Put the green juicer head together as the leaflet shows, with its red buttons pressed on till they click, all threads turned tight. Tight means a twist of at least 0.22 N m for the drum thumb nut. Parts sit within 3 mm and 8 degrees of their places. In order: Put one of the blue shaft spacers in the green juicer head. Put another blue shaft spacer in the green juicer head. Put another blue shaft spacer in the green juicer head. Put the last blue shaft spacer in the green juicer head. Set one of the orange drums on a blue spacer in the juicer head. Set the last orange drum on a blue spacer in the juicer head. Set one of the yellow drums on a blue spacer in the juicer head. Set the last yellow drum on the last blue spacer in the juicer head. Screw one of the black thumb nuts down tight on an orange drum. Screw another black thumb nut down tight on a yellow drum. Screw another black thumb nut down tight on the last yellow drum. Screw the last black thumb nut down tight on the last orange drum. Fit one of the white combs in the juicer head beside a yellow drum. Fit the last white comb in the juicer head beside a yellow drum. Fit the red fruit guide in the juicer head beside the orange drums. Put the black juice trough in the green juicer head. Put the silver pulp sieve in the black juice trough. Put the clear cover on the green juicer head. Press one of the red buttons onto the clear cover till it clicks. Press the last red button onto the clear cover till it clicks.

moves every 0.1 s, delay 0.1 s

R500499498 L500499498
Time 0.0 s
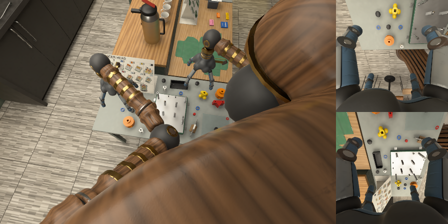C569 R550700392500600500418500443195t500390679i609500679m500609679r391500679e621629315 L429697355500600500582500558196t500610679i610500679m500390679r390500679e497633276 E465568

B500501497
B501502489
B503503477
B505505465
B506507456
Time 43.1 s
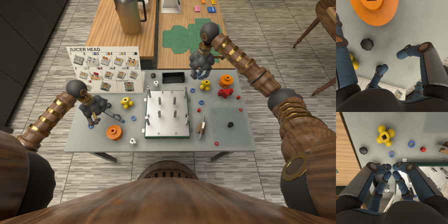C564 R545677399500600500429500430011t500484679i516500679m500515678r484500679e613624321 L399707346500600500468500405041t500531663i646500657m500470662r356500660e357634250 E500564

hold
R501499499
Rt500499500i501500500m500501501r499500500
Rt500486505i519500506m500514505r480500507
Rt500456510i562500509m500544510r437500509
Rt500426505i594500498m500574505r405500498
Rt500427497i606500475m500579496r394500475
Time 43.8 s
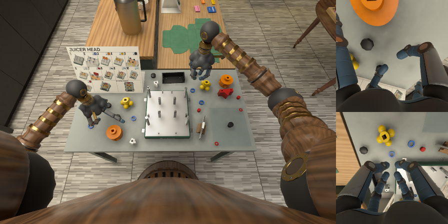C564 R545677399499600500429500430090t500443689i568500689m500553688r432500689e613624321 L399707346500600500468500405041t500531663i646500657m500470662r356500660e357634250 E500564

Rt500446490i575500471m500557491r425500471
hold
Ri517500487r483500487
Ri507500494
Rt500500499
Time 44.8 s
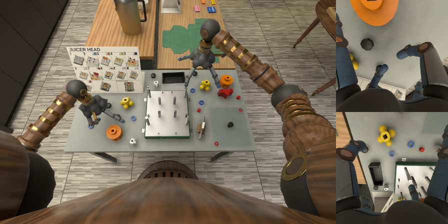C564 R544673399500600500434500425177t500403679i645500658m500600679r354500657e616618324 L399707346500600500468500405041t500531663i646500657m500470662r356500660e357635250 E500564

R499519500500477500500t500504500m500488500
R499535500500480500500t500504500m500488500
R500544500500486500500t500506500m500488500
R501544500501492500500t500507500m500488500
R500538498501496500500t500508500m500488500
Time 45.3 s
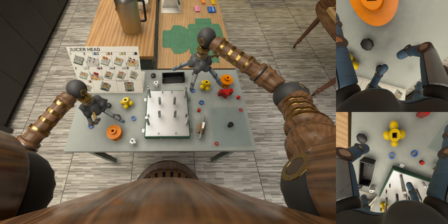C564 R544692399500600499466499406148t500413679i645500658m500580679r354500657e614621323 L399707346500600500468500405041t500531663i646500657m500470662r356500660e357634250 E500564

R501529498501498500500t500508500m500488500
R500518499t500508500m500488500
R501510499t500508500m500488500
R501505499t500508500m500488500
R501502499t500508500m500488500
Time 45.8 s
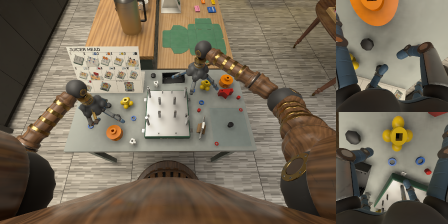C564 R544702399501600500468500405121t500424679i645500658m500565679r354500657e613625321 L399707346500600500468500405041t500531663i646500657m500470662r356500660e357634250 E500564

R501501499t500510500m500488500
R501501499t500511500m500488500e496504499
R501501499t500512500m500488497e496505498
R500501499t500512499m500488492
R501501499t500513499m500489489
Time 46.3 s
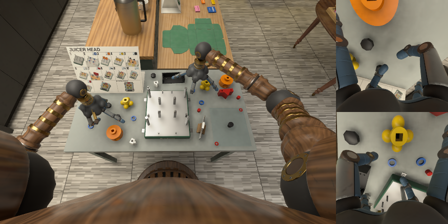C564 R544703399500600500468500405087t500440679i645500658m500547678r354500657e612626320 L399707346500600500468500405041t500531663i646500657m500470662r356500660e357634250 E500564

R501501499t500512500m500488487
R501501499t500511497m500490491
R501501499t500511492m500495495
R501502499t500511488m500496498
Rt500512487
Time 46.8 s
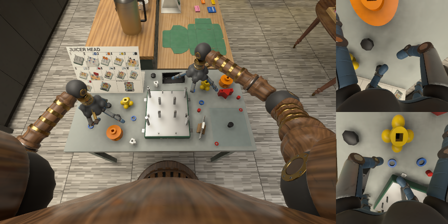C564 R544704399501600500468500405052t500461671i645500658m500532663r354500657e611627320 L399707346500600500468500405041t500531663i646500657m500470662r356500660e357634250 E500564

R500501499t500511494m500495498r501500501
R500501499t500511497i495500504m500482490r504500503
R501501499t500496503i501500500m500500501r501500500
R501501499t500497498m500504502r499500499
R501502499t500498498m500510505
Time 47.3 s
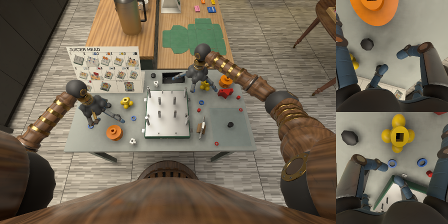C564 R544705400501600500468500405034t500469666i644500659m500523659r357500659e611627320 L399707346500600500468500405041t500531663i646500657m500470662r356500660e357634250 E500564

hold
R501501499
R500501499
R500502499
hold
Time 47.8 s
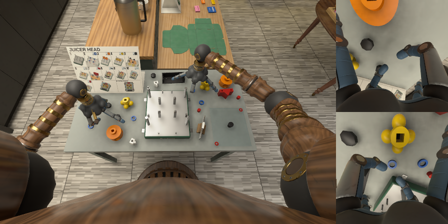C564 R544707400501600500468500405041t500470663i646500657m500530663r354500657e611628320 L399707346500600500468500405041t500531663i646500657m500470662r356500660e357634250 E500564

R501501498
R501501498
hold
hold
hold
R501502499
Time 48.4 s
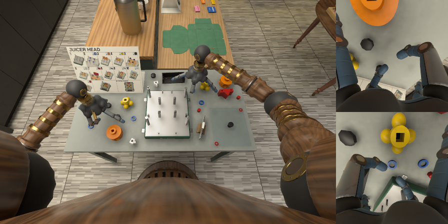C564 R544707399501600500468500405041t500470663i646500657m500530663r354500657e611628320 L399707346500600500468500405041t500531663i646500657m500470662r356500660e357634250 E500564

R501504499
R501505499
R501505500
R501505499500499501500
R501505499
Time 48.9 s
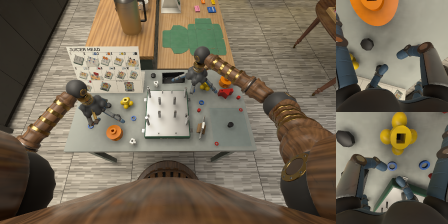C564 R544710399500600500468500405041t500470663i646500657m500530663r354500657e610629319 L399707346500600500468500405041t500531663i646500657m500470662r356500660e357634250 E500564

R501505499
R501504499
R501504499
R501505499
R501505499
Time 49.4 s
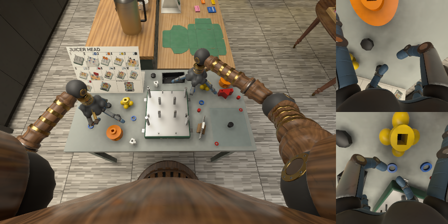C564 R544714399500600500468499405041t500470663i646500657m500530663r354500657e609630319 L399707346500600500468500405041t500531663i646500657m500470662r356500660e357634250 E500564

R501505500
R501505499
R501505499
R501504499
R500504499
